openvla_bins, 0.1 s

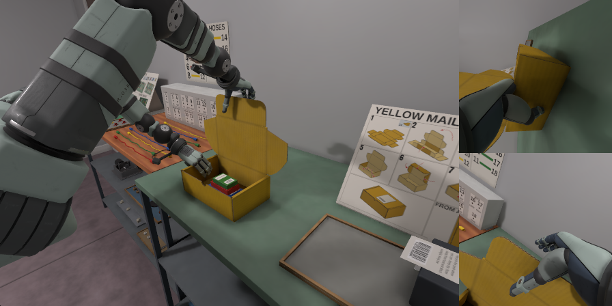R 21 -156 805, -4 68 73, 70 -50 50, 81, tips 13 -10 103, 18 88 105, 3 89 105, -11 90 102. L -93 76 910, 50 72 48, -63 -8 77, 3, tips 10 -34 102, 17 -49 105, 3 -50 105, -11 -52 102. Base. Camera 1317, -6 -91 -41

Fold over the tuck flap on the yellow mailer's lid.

123 136 126 133 130 123 255 128 128 128 128 128 128 128 128 128 128 128 128 128 128 128 128 128 128 0 128 128 128 128 128 128 128 128 128 128 128 128 128 128 128
